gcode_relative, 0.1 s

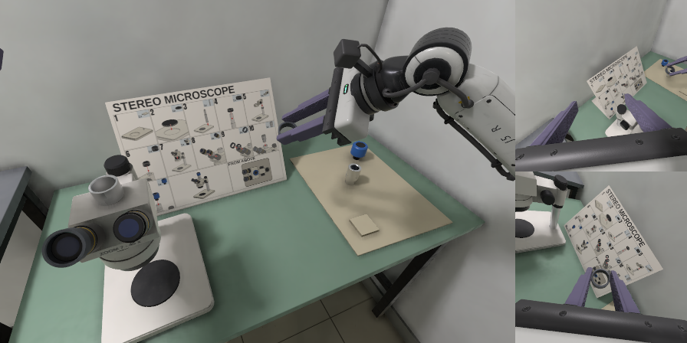R 566 -151 981, 58 50 -65, 81 -41 42, 39. L 504 272 1164, 69 -32 -65, -42 -91 0, 103. Base. Camera 153 -15 1246, 74 -13 -66, -18 -98 0

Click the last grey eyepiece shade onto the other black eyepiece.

T1 G91 G1 X-15.5 Y15.3 Z8.0 A-1.5 B-1.1 C3.9 S28.7
